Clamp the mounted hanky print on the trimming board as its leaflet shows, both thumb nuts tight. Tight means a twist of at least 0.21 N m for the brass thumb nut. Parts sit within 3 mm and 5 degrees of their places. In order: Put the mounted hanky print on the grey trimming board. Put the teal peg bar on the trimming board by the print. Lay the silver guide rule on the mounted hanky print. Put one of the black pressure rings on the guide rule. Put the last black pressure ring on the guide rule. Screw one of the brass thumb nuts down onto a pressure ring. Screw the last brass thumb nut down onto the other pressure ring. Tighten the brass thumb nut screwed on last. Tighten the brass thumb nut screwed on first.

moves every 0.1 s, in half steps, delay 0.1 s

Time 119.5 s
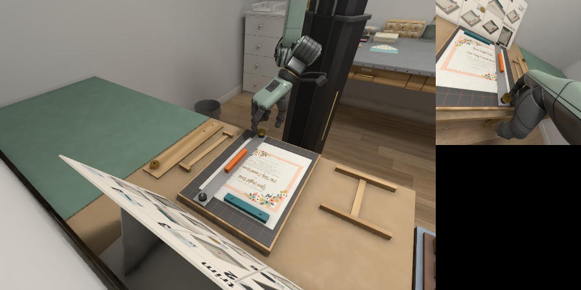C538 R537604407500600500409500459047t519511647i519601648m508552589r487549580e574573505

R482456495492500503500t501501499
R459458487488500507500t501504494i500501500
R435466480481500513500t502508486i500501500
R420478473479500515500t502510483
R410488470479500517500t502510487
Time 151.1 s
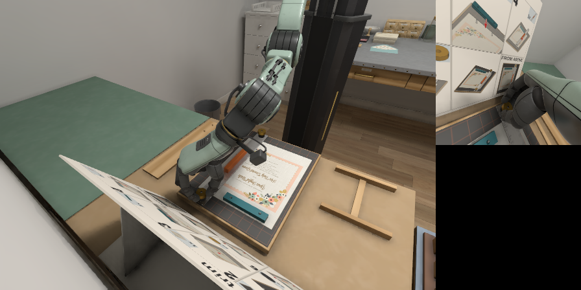C538 R485605337499600499400499500016t518538648i531570649m508576650r486552567e547546424

R502500506502524500500
hold
hold
R500498502500500500500
hold
Rt510530489m499481491
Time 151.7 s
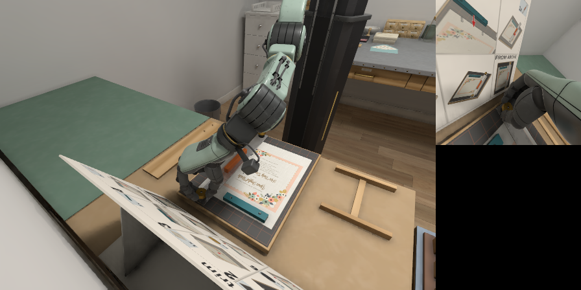C538 R485605337498600499401498514016t517538648i531569649m507576650r486552567e546539418

hold
R500498502500500500500
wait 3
Rt509528490i497489496
Rt505514496i499495498m501491496
Rt499500500i501500500m500499500
Rt500499500i500501500m500501500
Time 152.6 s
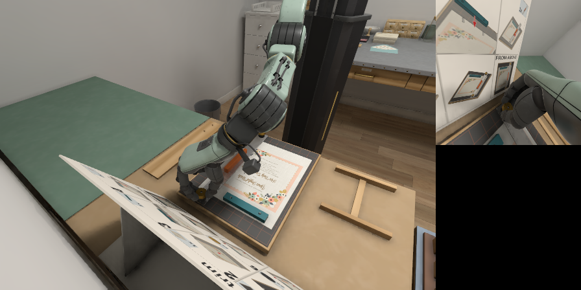C538 R485605337498600499401498514017t518537648i531570649m507576650r486552567e546540418

hold
Rt501500500i499501500m500501500
Rt501500500i500501500m500501500
Rt501496500i500506500m499505500r500499501
R500500500t502492500i500513500m500507499r500498505
Rm501505499r501497508
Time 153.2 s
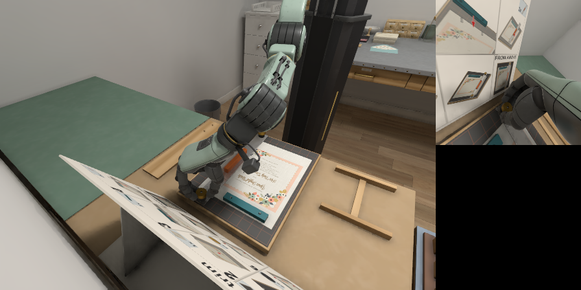C538 R485604337498600499401498514025t518533649i531575650m506580651r486552568e546539418

Rt501497500i500507500r501497508
Ri500501500r500499506
Rr500500505
Rr500500503
hold
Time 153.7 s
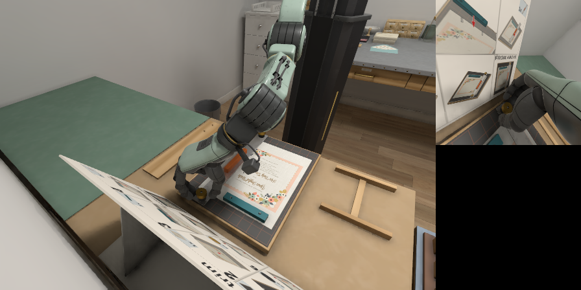C538 R485604337498600499401498514036t519529649i531584650m508584650r486549578e546539418

hold
R502492504500502498500
R504482506
R503474508500498500500
R507468510498492502500
R513474517492484503500
